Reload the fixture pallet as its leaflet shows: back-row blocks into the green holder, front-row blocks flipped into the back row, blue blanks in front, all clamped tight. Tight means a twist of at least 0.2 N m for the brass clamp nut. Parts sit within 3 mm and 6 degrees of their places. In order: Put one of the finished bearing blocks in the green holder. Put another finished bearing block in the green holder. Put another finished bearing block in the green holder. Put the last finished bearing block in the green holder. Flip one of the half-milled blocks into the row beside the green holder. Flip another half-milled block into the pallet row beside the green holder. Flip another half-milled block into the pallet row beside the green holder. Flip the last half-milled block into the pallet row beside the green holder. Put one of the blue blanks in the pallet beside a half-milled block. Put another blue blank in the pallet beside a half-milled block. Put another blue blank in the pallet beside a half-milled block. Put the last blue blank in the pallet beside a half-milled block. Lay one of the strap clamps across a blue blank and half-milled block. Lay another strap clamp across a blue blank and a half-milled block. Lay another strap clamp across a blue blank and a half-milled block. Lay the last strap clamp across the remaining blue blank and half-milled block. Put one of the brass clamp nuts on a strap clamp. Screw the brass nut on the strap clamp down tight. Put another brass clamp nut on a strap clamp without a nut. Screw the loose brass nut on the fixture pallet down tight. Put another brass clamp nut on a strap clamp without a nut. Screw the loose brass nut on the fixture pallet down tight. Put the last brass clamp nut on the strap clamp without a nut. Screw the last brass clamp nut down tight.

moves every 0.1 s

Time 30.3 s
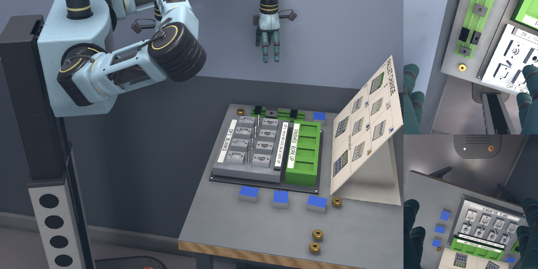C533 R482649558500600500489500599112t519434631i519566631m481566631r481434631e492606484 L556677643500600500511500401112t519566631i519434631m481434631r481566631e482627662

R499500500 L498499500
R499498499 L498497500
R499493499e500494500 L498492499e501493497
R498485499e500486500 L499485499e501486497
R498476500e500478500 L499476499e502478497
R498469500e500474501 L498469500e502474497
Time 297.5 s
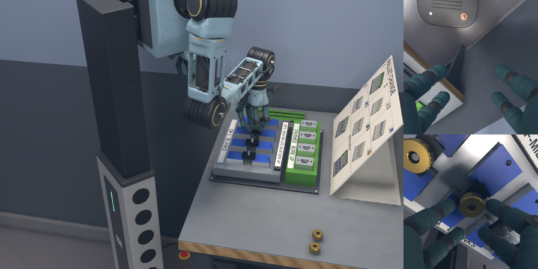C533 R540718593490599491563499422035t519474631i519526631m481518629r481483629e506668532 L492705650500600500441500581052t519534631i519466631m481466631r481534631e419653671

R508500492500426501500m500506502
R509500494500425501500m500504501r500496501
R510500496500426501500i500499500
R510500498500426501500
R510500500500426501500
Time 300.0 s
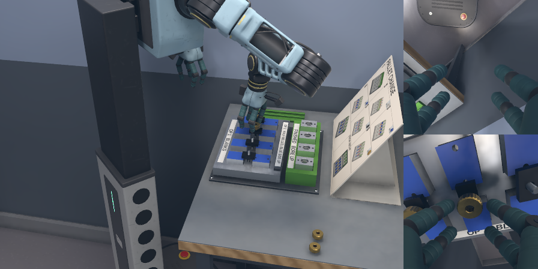C533 R540719597488599507454501411035t519475631i519525631m481525631r481475631e566639524 L492705650500600500441500581052t519534631i519466631m481466631r481534631e419653671

hold
R499499499500496500500
hold
hold
R499500499
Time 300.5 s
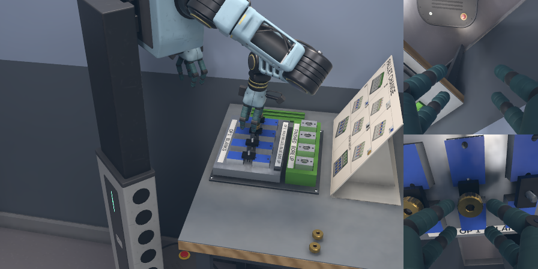C533 R540718597487599504469500405035t519475631i519525631m481525631r481475631e566638525 L492705650500600500441500581052t519534631i519466631m481466631r481534631e419653671

R499500499500501500500t500505500i500495500m500496500r500504500
R499500499500502500500
R500500500500503500500t500505500m500496500r500504500
R500500500500505500500t500505500i500496500m500496500r500504500
R500500501500511500500t500500499i500496500m500496500r500504500
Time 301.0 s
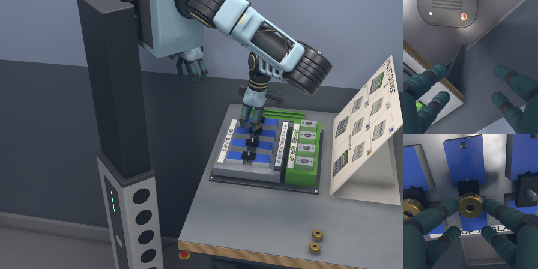C533 R540719597487599505465500406024t519480632i519520631m481520631r481480631e566638525 L492705650500600500441500581052t519534631i519466631m481466631r481534631e419653671

R500500501500519500500i500499500m500496500r500504500
R502499503500533500500t500504499i500497499m500498499r500503499
R504499505500550500500t500508499i500493498m500494498r500506498
R506500505500563499500
R507500504500571499500t500507498i500492497
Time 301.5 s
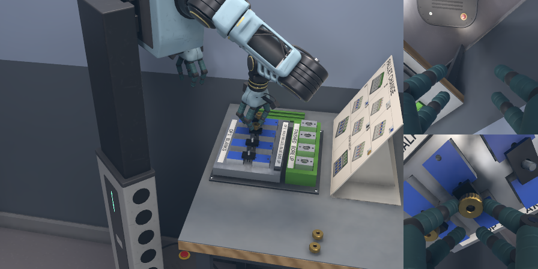C533 R541719599491599510424500435022t518481631i519519631m481514629r481486629e563641522 L492705650500600500441500581052t519534631i519466631m481466631r481534631e419653671

R508500502500573500500
R509500500500574500500
R509500498501575500500
R509500496500575499500
R508499494500575499500
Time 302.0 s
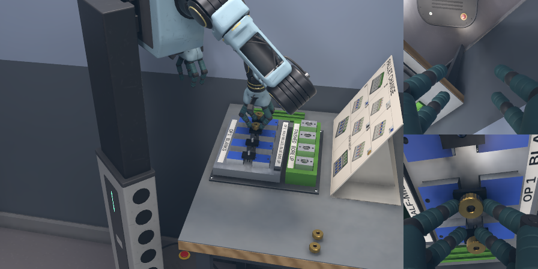C533 R545719599504599513405500532022t518481631i519520631m481512629r481488629e556647519 L492705650500600500441500581052t519534631i519466631m481466631r481534631e419653671

R507499492500575499500
R505500491500575499500
R503500490500575499500
R501500489500575499500
R499499489500575499500
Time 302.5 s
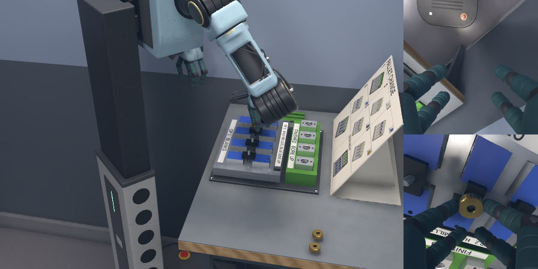C533 R548719596514599501492500600022t518482631i519520631m481512629r481488629e547655519 L492705649500600500441500581052t519534631i519466631m481466631r481534631e419653671

R497499489500575499500
R495500490500575499500
R493500491500575500500
R491500492500575500500
R490499494500574500500
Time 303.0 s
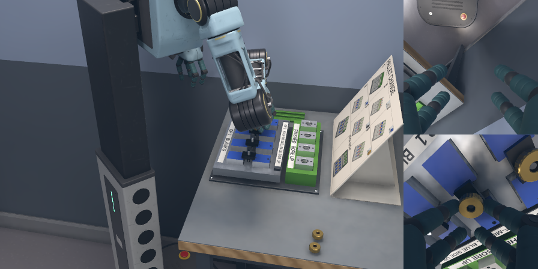C533 R546719592507599489583500555022t518482631i519520631m481512629r481488629e533663522 L492705650500600500441500581052t519534631i519466631m481466631r481534631e419653671

R489500496500574499500e463513514
R489500498499574499500
R489500500499575499500
R489499502499575500500
R490500504500575500500
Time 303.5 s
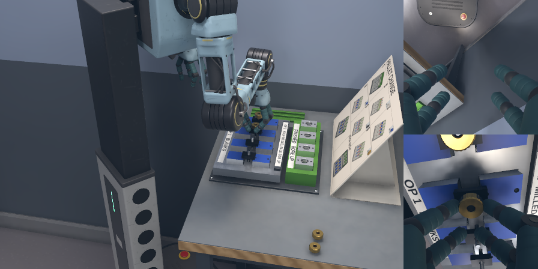C533 R542719592493599488589500455022t518481631i519520631m481512629r481488629e516668528 L492705650500600500441500581052t519534631i519466631m481466631r481534631e419653671

R491500506500574500500e456502523
R493500507500574499500e457499525
R495500508499574499500e458496527
R497500509499574500500e457494530
R498500507499562500500e465493526
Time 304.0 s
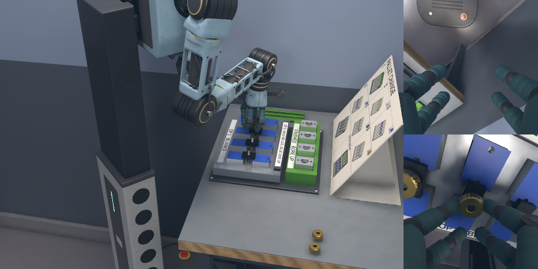C533 R539719595486599500505500400022t518482631i519520631m481512629r481488629e498667537 L492705650500600500441500581052t519534631i519466631m481466631r481534631e419653671

R499500504500539500500
hold
R499499499500506499500
hold
hold
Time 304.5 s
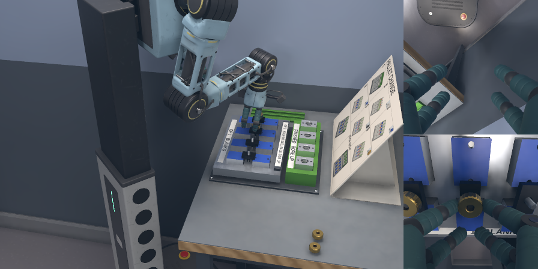C533 R539719596486599503480500402022t518481631i519519630m481512629r481488629e492666541 L492705650500600500441500581052t519534631i519466631m481466631r481534631e419653671

hold
R499500498500491500500t500505499i499494499
R499500496500480500500t500502500i500498500
R499499493500461500500t500499500i500501500m500501500r500499500
R500499491500444500500t500497500i500503500m500504500r500496500
